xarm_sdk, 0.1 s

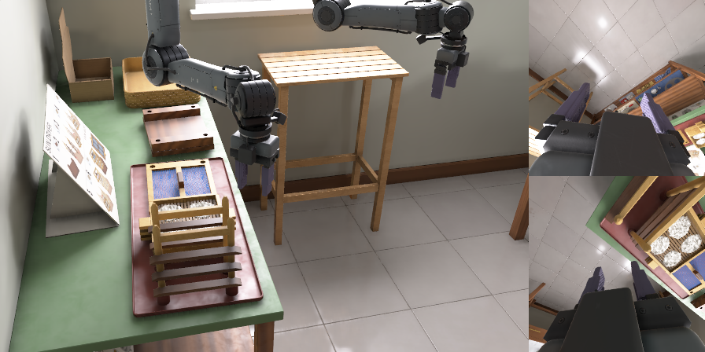R 404 -361 269, 0 0 -100, -98 -21 0, 50. L 545 338 309, 0 0 -100, 0 -100 0, 94. Base. Camera 1046 -1174 947, -51 67 -53, 79 61 2
right.set_servo_cartesian([404.3, -361.3, 269.0, -180.0, -0.1, -78.1])
right.set_gripper_position(452)
left.set_servo_cartesian([544.9, 338.2, 308.6, 180.0, 0.0, 0.0])
left.set_gripper_position(850)
base.move(0.0, 0.0, 0.0)

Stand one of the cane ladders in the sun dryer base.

right.set_servo_cartesian([395.0, -385.0, 266.0, -180.0, -0.1, -87.6])
left.set_servo_cartesian([545.2, 338.3, 308.7, 180.0, 0.0, 0.0])
